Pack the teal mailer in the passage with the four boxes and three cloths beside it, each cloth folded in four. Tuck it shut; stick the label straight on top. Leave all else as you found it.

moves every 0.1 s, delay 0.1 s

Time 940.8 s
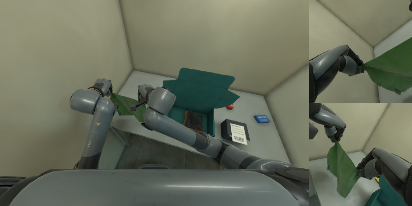C555 R484605329474596514474479594000t516539625i524552625m506551625r486542556e572615270 L439606342480592535497535406000t514459624i524448625m506450625r487452621e430622234 E500554

R494508490 L494508490
R495508492 L495508492
R497508495 L497508496
R500508502500500499500 L499508502499500499500
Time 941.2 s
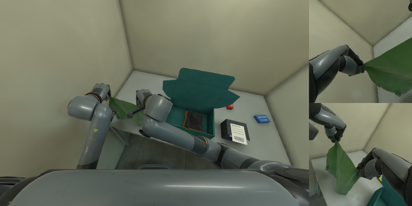C555 R481608325474596514474479594000t516539625i524552625m506551625r486542556e571616268 L437609338480592535497535406000t514459624i524448625m506450625r487452621e430621226 E500554

R502509508500501499500 L501508508499501499500
R504508513500502499500 L503508513499502499500
R504508515 L504507515499502500500
R504507516500501500500 L505507516499502500500
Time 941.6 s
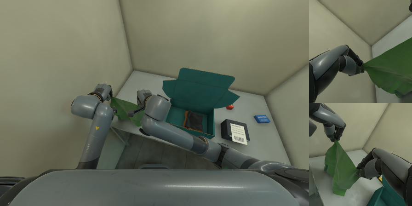C555 R482612329476596515476479595000t516539625i524552625m506551625r486542556e572616267 L438613342482592533495533406000t514459624i524448625m506450625r487452621e430621227 E500554

R506507516500502499500 L505507516500502499500
R506508516500502499500e504497505 L505507517500502499500
R505508516501502499500 L505507516499502499500
R505508516 L505508516499502499500
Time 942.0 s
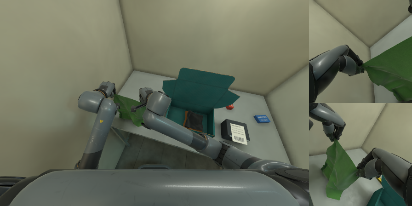C555 R484615336477596515478480595000t516539625i524552625m506551625r486542556e573615269 L440616349483593533493532406000t514459624i524448625m506450625r487452621e430622233 E500554

R505507516500502500500 L504508516500502499500
R505508516500502500500 L504508516500502500500
R505509515501502499500 L505509515499502500500
R505511515 L505510515499502499500
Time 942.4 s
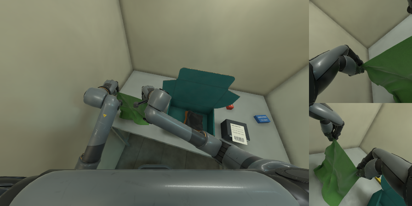C555 R486619343478596516480480596000t516539625i524552625m506551625r486542556e574614270 L442620356485593532490531406000t514459624i524448625m506450625r487452621e430622239 E500554

R504512515500501499500 L504512515499502499500
R504513514 L504513515498502500500
R504514513500501500500 L504514514498502500500
R505515513500502500500 L504514514498501500500
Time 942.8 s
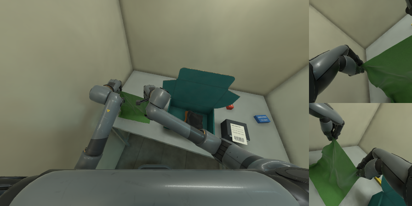C555 R488624349480597516481480596000t516539625i524552625m506551625r486542556e574614271 L444625362486594530488529405000t514459624i524448625m506450625r487452621e430621244 E500554

R505515514 L504514514498501499500
R504515514501501499500 L505514515498502499500
R504515514501501499500 L504514515
R504514513 L504514514498501500500
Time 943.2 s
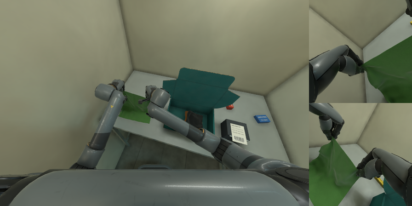C555 R490631355481597517483480596000t516539625i524552625m506551625r486542556e574614271 L446632369488595528486526404000t514459624i524448625m506449625r487452621e430621249 E500554

R505514514500501500500e501498504 L504514514498501500500
R505514514500502500500e500498505 L504514514498502499500
R504515513 L504514514
R504515513501501499500 L503515514498501500500
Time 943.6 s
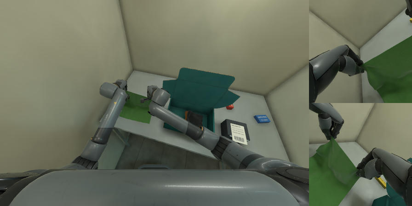C555 R492637362482597517485480597000t516539625i524552625m506551625r486542556e573613273 L447638375489596525484523404000t514459624i524448625m506449625r487452621e431620255 E500554

R504513513501501499500 L504513513498502500500
R503508508 L503508508
hold
hold
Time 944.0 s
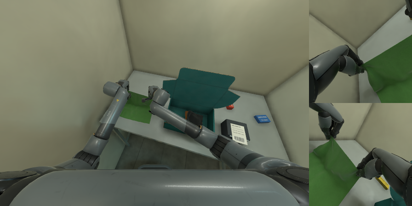C555 R493642366483597518486479597000t516539625i524552625m506551625r486542556e573612274 L449643379489597523482521404000t514459624i524448625m506449626r487452621e432619259 E500554

hold
hold
hold
hold
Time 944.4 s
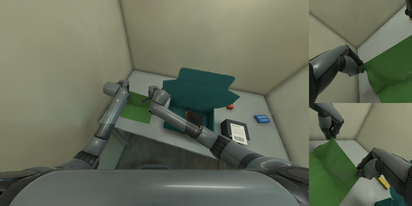C555 R493642366483597518486479597000t516539625i524552625m506551625r486542556e573613274 L449642379489597523482521404000t514459624i524448625m506449626r487452621e432619260 E500554

L500500500
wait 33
Rm500491496
hold
hold
hold
hold
hold
hold
hold
hold
hold
hold
hold
hold
hold
hold
hold
hold
hold
hold
hold
hold
hold
hold
hold
hold
hold
hold
hold
hold
hold
R498501493501501500500 L499501493501501500500
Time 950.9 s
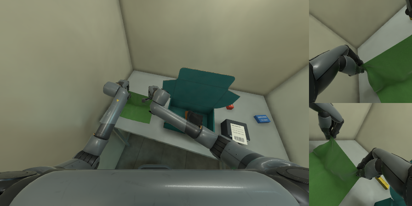C555 R493642366483597518486479597000t516539625i524552625m506550625r486542556e573613274 L449642379489597523482521404000t514459624i524448625m506449626r487452621e432619260 E500554

R497502487502502500500 L497501487503502499500
R497502484503502500500 L496502484503502499500
R497501484504502500500 L496502483503502499500
R497503484503503500500 L497503484503502499500
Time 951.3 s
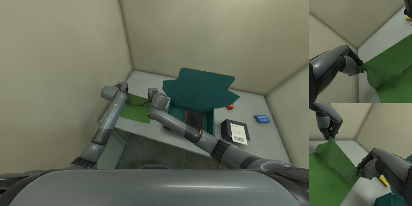C555 R492642361483596522488476596000t516539625i524552625m506550625r486542556e573614270 L448643374491596527480525405000t514459624i524448625m506449626r487452621e430620254 E500554

R497505485503503501500 L497504485503502499500
R497507486503502501500 L497506486503502499500
R496508486503501500500 L497508486502502499500
R496509487503502500500e501503491 L496509487502502499500
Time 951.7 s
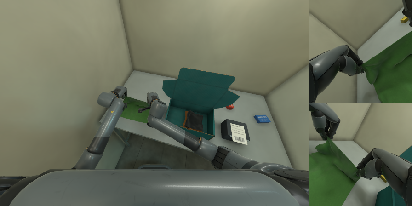C555 R491644355483595527492471595000t516539625i524552625m506550625r486542556e572617264 L447645367493595531477529407000t514459624i524448625m506449626r487452621e428621245 E500554

R497510487502502500500e500503491 L496510487502502499500
R497511487502502500500 L496511487502502498500
R496511487503502500500 L496511487503502498500
R496510487503502500500 L496510486503501498500
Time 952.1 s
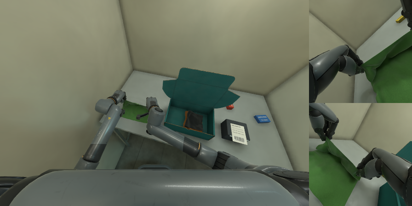C555 R490649349484594531495468595000t516539625i524552625m506550625r486542556e572619259 L445649362496594535475533409000t514459624i524448625m506449625r487452621e427621237 E500554

R497511487503501500500 L496510486502501498500
R497511488503501500500 L496510487502502499500
R498511488503502500500 L496510488502502499500
R497509488 L497510488502501498500
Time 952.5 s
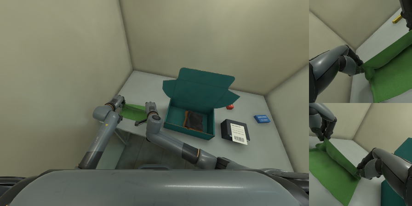C555 R488653344485592536497463593000t516539625i524552625m506550625r486542556e571620254 L443654356499592538474536411000t514459624i524448625m506449625r487452621e425620230 E500554

R497509488502501500500 L497509489502500499500
R497508489502501500500 L497509489502500499500
R497508490502501500500 L497508490
R497508490 L497508490502501499500
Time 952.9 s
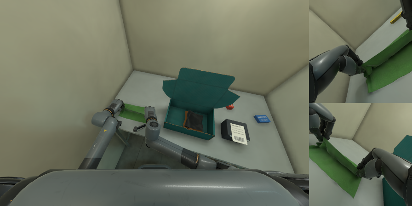C555 R487657339486591539499461592000t516539625i524552625m506550625r486542556e571621250 L442658351501591541474540412000t514460624i524448625m506449625r487452621e424619224 E500554

R498508490502501500500 L497508490
R498508490502501500500 L497509489502500499500
R497508490502501500500 L498508489
R497509490 L497508490502500499500
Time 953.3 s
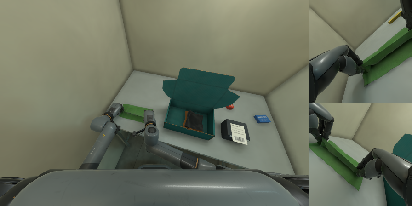C555 R486660335486590542500458591000t516539625i524552625m506550625r486542556e570622247 L441661347502590543474542413000t514460624i524448625m506449625r487452621e424618219 E500554

R498508490501501500500e501500498 L497508491
R499504494 L498505494
R500502498501500500500 L500502498
hold
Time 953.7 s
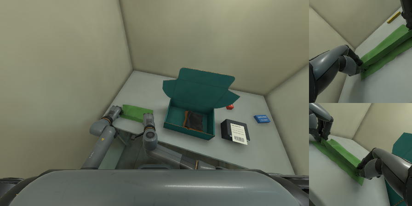C555 R485663332486589543501457590000t516539625i524552625m506550625r486542556e570622246 L440664344503589545474544414000t514460624i524448625m506449625r487452621e424617216 E500554

hold
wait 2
R500499500t502519493i499490496m500493496r500500501 Lt504483494i499510496m500505497r500499500
Rt502513496i500494498m500497498r500499504 L499499499t504489497i499506498m500502498r500498500
R500499499t501500498i500505499m500506499r500499505 Lt503501499i501494500m500495499r499492500
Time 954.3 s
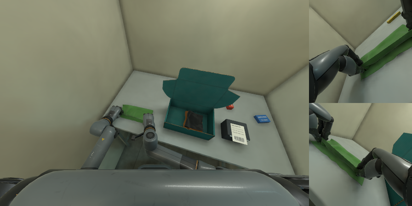C555 R485663332486589544501456590000t516538625i524552625m506550625r486542556e570622246 L440664344503590544474544414000t514460624i524448625m506449625r487452621e424617215 E500554

R500499498t501502499i500502500m500502500r500497507 L499498499t503500499i500500499m500499499r500495500
R499498498t501496499i501507499m500508500r500498507 L499498498t503505499i501494499m500494499r499492500
R499498498t500497499i500504499m500504500r500499505 L499498498t502503500i500498499m500498500r500498500
R499498498t500492500i501508499m500508500 L500498498t501508500i501492499m500493500r499493500
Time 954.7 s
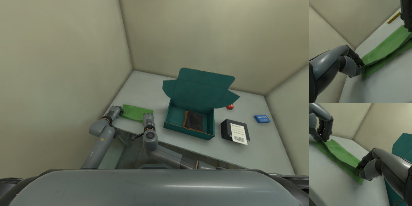C555 R485662331486589544501456590000t517539624i524555625m506554624r487540564e570622246 L440663343503590544474544414000t517461623i524445625m506446624r487446621e423617215 E500554

R500498498t500497500i500502500m500502500 L500498498t500503500i500497500m500497500r500497500
R500498498t500493500i501506500m500506500 L500498498t499507500i501493500m500493500r499492500
R499498498t500490500i501509500m500510500 L499498499t499510500i501490500m500489500r499491500
Ri501509500 L499499499i501491500r499490500
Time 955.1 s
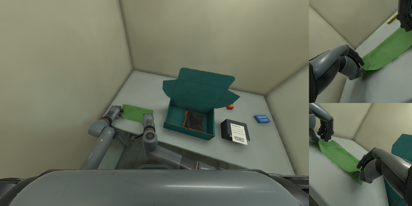C555 R485661331486589544501456590012t517533623i525561624m506561624r487540566e570622245 L440662343503590544474544414011t517467623i525439624m506440624r486440621e423616214 E500554

hold
hold
hold
hold
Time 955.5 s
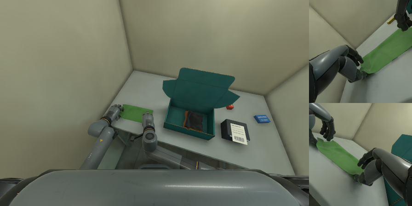C555 R485661330486589544501456590030t517524623i526570624m506570624r487540566e570622245 L440662342503590544474544414029t517476623i526430624m506430624r485430621e423616214 E500554

hold
R499492496t500497500i500503500m500503500 L498492495
R497484491 L496485490
R496482490t500493500i501506500m500506500 L495482488
R496484492500499500500t500497500i500503500m500502500 L496484490
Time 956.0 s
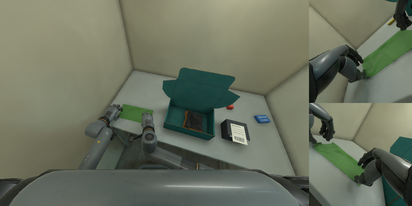C555 R484657328486589543501456590035t517521623i526573624m506573624r487540566e570622243 L438658340503590544474544414029t517476623i526430624m506430624r485430621e422615211 E500554

R495487497498494498500t500496500i500504500m500504500 L496487493
R495490502497488496500 L497489496499501499500
R495493507496486496500t500497500i500502500 L497490498498501499500
R495495508496485496500i500502500m500502500 L497491499497501499500
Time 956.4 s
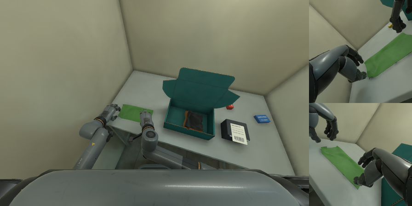C555 R482652327485591539489459591043t517517623i526577624m506577624r487540566e572622244 L437652337504590544474543414029t517476623i526430624m506430624r485430621e418612208 E500554

R494495509496485496500e511494523 L497492499
R494494509496485496500t500499500e511492526 L498492499498500499500
R494494509496485496500 L498492499498500499500
R494495509496485496500t500499500i500501500m500501500 L497492499498501499500
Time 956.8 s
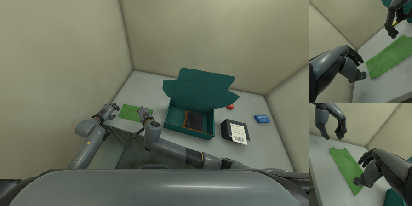C555 R479650330483594530466466588047t517515623i526578624m506579624r487540566e576619253 L436649336505591540474540412029t517476623i526430624m506430624r485430621e414610208 E500554

R494495509496486496500 L497492498498501499500
R494495508496486496500t500498500i500501500m500501500 L497492498498501499500
R494495509496485496500 L497492499498501499500
R494495509496485496500i500501500m500501500 L497491499498501499500
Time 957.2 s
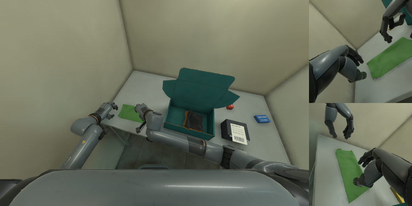C555 R476648334484596521445474580049t517514623i526579624m506580624r487540566e579615265 L434646335507592538474538412029t517476623i526430624m506430624r485430621e410608209 E500554

R494494509496485496500 L497492499497500500500
R494494509496485496500t500499500i500502500m500501500 L497492499497500500500
R494495509496486496500 L497492499498501499500
R494495508496487496500 L498492498
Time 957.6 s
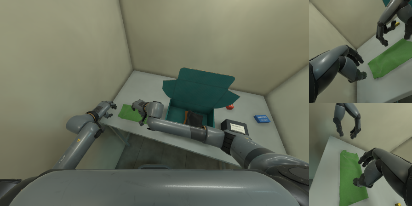C555 R474646337487598512427482566051t517513623i527581624m506580624r487540566e581607278 L433642335508594534473535410029t517476623i526430624m506430624r485430621e406606210 E500554

R496497505497491497500 L499495499499500499500
L500498500499500500500
hold
L500500499
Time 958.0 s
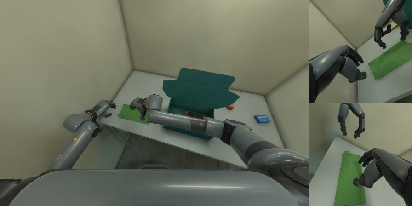C555 R473646339489599508420487559052t516513623i527581624m506581624r487540566e581601286 L433640335509594533473534410029t517476623i526430624m506430624r485430621e404604210 E500554

R500499500
hold
hold
R500499500
hold
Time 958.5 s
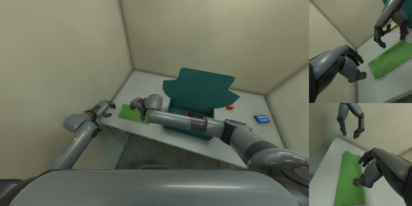C555 R473645339489599508420487559052t516513623i527581624m506581624r487540566e581601286 L433641334509594533473534410029t517476623i526430624m506430624r485430621e403604210 E500554

hold
hold
R495510505499494498500t500499500m500501500
R490519509498487496500i500501500m500502500e488484522
R488522512497485495500t500499500
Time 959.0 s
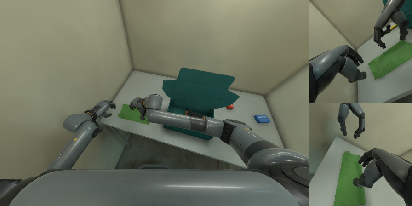C555 R472647340490599507418488556052t516513623i527581624m506581624r487540566e579600288 L432640335509594533473534410029t517476623i526430624m506430624r485430621e403604210 E500554

R488522513497485495500t500498500i500502500
R488521511497484495500m500501500
R489519510498485495500
R493511507499492497500
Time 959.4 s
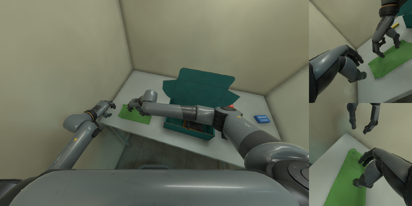C555 R467657344497600501407497536055t516511623i527583624m506583624r487540566e570592298 L433641334509594533473534410029t517476623i526430624m506430624r485430621e404604210 E500554

R498504502
R501500500500500500500
hold
hold
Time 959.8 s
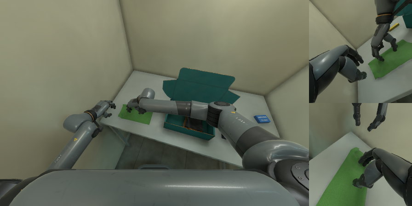C555 R465660346500600500404500529056t516510623i527583624m506583624r487540566e566590301 L433641334509594533473534410029t517476623i526430624m506430624r485430621e404604210 E500554

hold
hold
hold
R501501499
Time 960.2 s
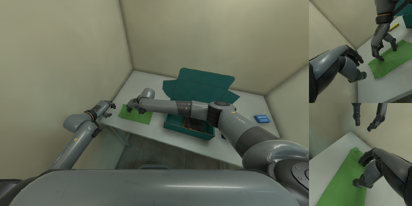C555 R465660346500600500404500529056t516510623i527583624m506583624r487540566e566590301 L433641334509594533473534410029t517476623i526430624m506430624r485430621e404604210 E500554

hold
R500500500
hold
hold
R500508500
